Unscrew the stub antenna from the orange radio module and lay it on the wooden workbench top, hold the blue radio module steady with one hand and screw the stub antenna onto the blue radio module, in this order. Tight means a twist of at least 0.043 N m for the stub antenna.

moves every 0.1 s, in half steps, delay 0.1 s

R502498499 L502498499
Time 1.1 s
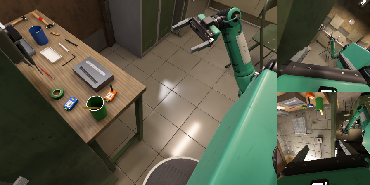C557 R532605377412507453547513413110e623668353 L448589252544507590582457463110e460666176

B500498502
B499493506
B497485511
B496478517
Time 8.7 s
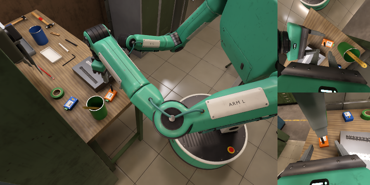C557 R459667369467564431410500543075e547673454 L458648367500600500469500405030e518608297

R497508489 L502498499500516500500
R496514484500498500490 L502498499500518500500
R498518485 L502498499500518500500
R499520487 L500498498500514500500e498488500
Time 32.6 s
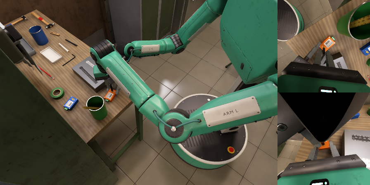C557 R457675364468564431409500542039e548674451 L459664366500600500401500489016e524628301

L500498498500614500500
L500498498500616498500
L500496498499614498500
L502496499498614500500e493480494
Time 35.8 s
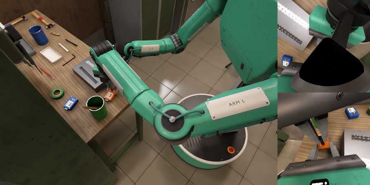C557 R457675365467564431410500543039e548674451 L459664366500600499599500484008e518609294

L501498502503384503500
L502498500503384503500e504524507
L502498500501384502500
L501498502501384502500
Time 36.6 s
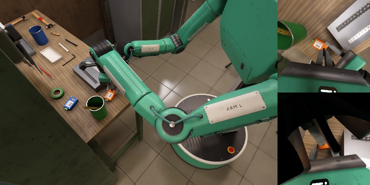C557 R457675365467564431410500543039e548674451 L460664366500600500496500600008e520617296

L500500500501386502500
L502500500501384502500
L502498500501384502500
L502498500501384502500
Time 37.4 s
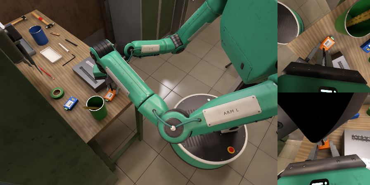C557 R457675365467564431409500543039e548674451 L459664366500600499401500485008e523628301

hold
hold
L502500500502502500508
hold
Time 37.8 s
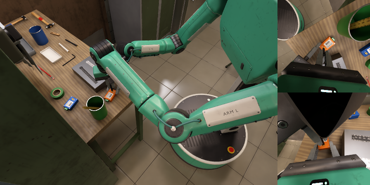C557 R457675365467564431410500543039e548674451 L459664366500600500402500481008e524628302

L502500500500500502500
hold
L502496499500526500500
L502496499500574498500
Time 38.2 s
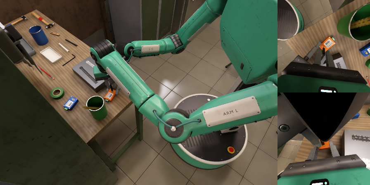C557 R457675364468564431409500542039e548674451 L459664366499600500402499481016e524628301

L502496499500604498500
L500498498500614500500
L500498498498616500500
L502498499498616500500
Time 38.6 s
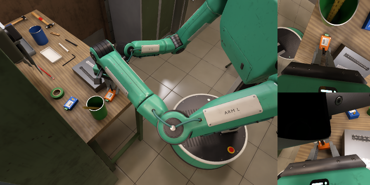C557 R457675364468564431409500542039e548674451 L459664366500600500412500548016e522624298

L502496500500614500500e495484495
L502498499499614498500
L502498499499616498500
L500496498500616500500
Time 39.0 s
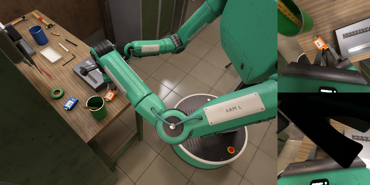C557 R457675364468564431409500543039e548674451 L459664366500600500481500598016e521619297

L502498499500614500500
L502498500498614500500
L502498500498616500500
L500496500500616498500
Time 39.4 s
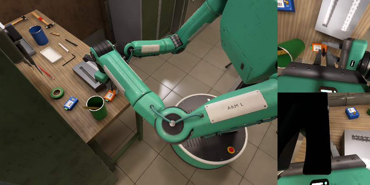C557 R457675364468564431409500543039e548674451 L459664366499600500564501577016e519614295

L502498499499614498500e498490500
L502498499498614500500
L502496499498616500500
L502496499499616498500
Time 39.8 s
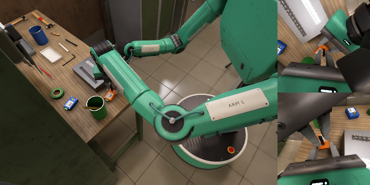C557 R457675364468564431409500543039e548674451 L459664366499600500600501500016e519610294

L502498500499616498500
L502498500500614500500
L502498499498614500500
L502498499498616500500e500498502
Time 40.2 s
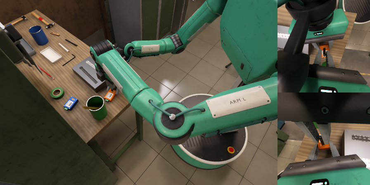C557 R457675364468564431409500542039e548674451 L459664366499600500564501423016e518606293

L502496500499590498491
L502498499499542498500
L500498498500510500500
hold
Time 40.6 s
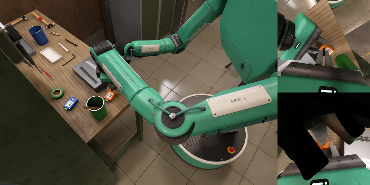C557 R457675365468564431410500543039e548674451 L459664366500600500507500400008e518605293

L502498500500474500500
L502498500501426502500
L502498500501394502500
L502498500501386502500
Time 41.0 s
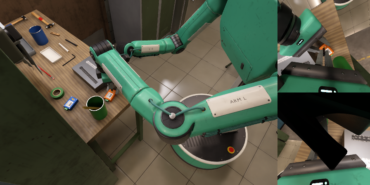C557 R457675365468564431410500543039e548674451 L459664366500600500531500405008e518606293

L502498500501384502500
L502498500503384503500
L502498500503384503500
L502498500503384503500
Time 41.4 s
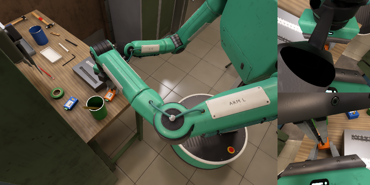C557 R457675365467564431410500543039e548674451 L459664366500600499593500463008e518608294

L502498500503386503500
L501498502501386502500e506526510
L501498502501384502500
L502498500503384503500
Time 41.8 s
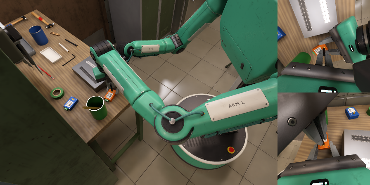C557 R457675365467564431410500543039e548674451 L459664366500600499588500548007e519612294

L502498500503386503500
L502498500501386502500
L502500500501384502500
L501498502501384502500
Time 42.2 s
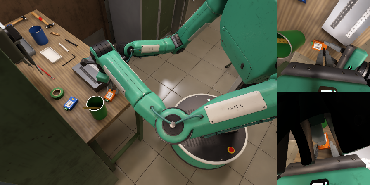C557 R457675365468564431410500543039e548674451 L460664366500600500519500598007e520616295

L502498500501384502500
L502500500501386502500
L502498500501386502500e506526516
L502496500501384502500
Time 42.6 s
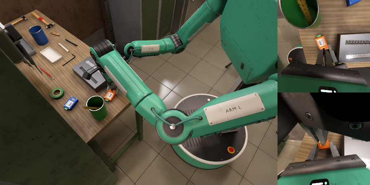C557 R457675365467564431410500543039e548674451 L459664366500600500436500577007e521620297

L502494500501384502500
L502494500501386502500
L502496500501412502500
L502498500502458500500
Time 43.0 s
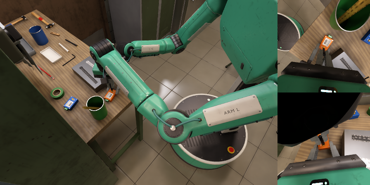C557 R457675364468564431409500543039e548674451 L459663366500600500400500500007e523626300

hold
L502496499500498500500
hold
hold
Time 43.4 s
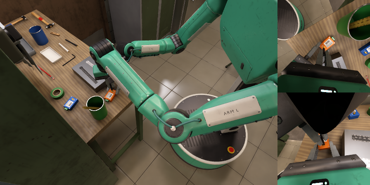C557 R457675364468564431409500542039e548674451 L459663366500600500402500481007e523627301

R502498500500500500516 L502496499
R502496500 L502494499
R503490503 L502488500
R506480508 L502482500
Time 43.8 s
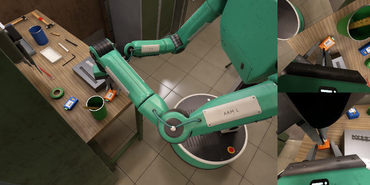C557 R457675365468564431409500542055e548674451 L459662366500600500402500481007e523627301

R509468515 L502480499
R512458519 L504478499500502500500
R507456520 L504478499501508502500
R500460516500500500503 L504476501503516505500
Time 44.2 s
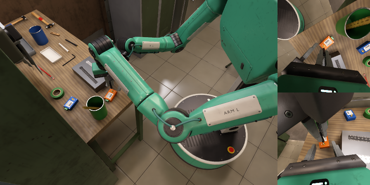C557 R459669368467564431410500543055e547674453 L459659366500600500402500481007e522625301

R489466510 L504478499506530510500
R480474507502500500517 L504478499507544514500e507504473
R470478505 L507480498508558518500
R461480507502500499500 L510482500507568522500
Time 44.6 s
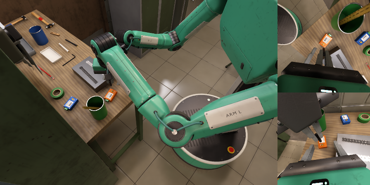C557 R456662371467565431410500543075e543671454 L460654366493600505400493503007e523624296

R455482505505500497500 L512486501506570526500
R451484504 L514490501503568528500
R441488506504504499500 L521498499499568529500
R433488506506506500500 L527504500495568530500
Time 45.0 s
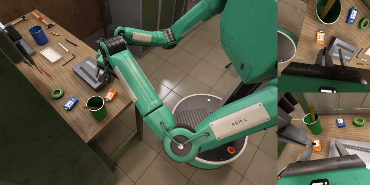C557 R448659371470567432409501541077e535666452 L461651367477596517419472551010e526625286

R437492497 L524506502494566532500
R443494488504502499500 L522510503492564533500
R444498484504502499500 L520514503489562536500
R445500480504502499500 L520518503488562540500
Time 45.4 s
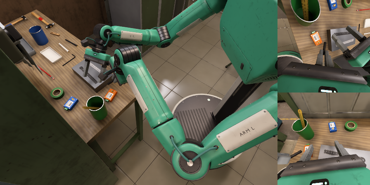C557 R434657371470570435410501543075e525658448 L466652367464589527462460583007e531627275

R451504475504502499500 L519524505485560542500
R455506472504502499500 L519528505484558541500
R460510469506502500500 L519530507483556545500
R462514470506502500500 L517530506480554547500
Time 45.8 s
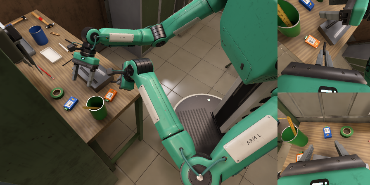C557 R422658366470572437410501544075e517651440 L470658368452580537516466593007e537629265

R467518469504502499500 L515532506481548545500
R472522470 L511532505482540541500
R478522472502500499500 L511530505486530530500
R483522477 L508530502491518518500
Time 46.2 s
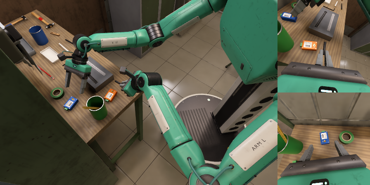C557 R414663359470575440410500545075e512644432 L472665369442567546556492582007e543631259

R491516485502502500500 L506530501496508509500e509508498
R496510493 L504526499
L504520499
L507518498
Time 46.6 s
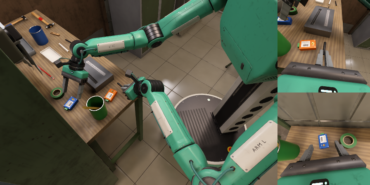C557 R411667355471575441411500545075e511641428 L473672369440564549563500577007e545633258

L507514498
L505512497
L503510497
L502510499
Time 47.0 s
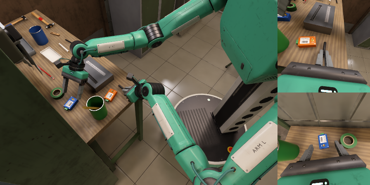C557 R411667355470575441411500545075e511641428 L474675369440564549563500577007e547635258

L504508499
L504508499498500500505
hold
L506510501
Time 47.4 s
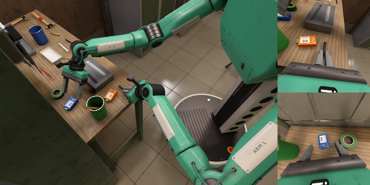C557 R411667355470575441411500545075e511641428 L474676368440563549563501578012e548636258

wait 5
R501498502
hold
hold
R501498502
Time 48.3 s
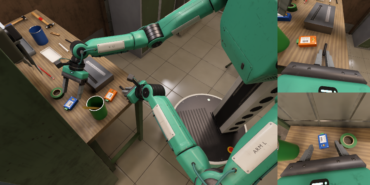C557 R411667355470575441411500545075e511641428 L474676368439563549563501578012e548636258

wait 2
R502502499 L504508501
R502504499500498500481 L504508501499500498510
R503510497 L506506501
R501514494502498499500 L506502501499500498513
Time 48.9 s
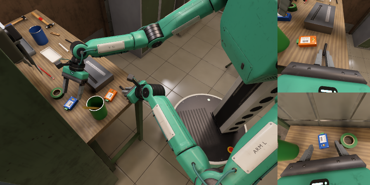C557 R411668355471576441410500544074e511641428 L474676368439563549563501578013e548636258

R501520496 L511496505
R500520498 L512486501
R502518499 L509478496
R501514496 L510476494
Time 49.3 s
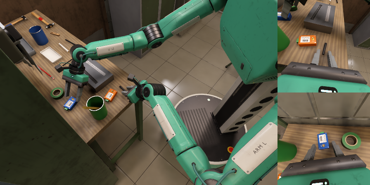C557 R411672354472576442410500544056e510640426 L475675368440564548563500578026e548635257

R500510498 L507480496e494484492
R502506500 L504486499
hold
hold
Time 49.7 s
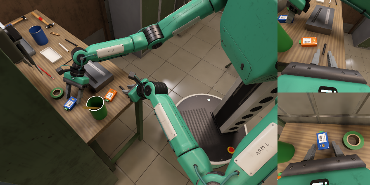C557 R411675353472576442410500544056e511641425 L476671367440564548563500578026e547633256

R502498500500500500474
R502498500
hold
hold
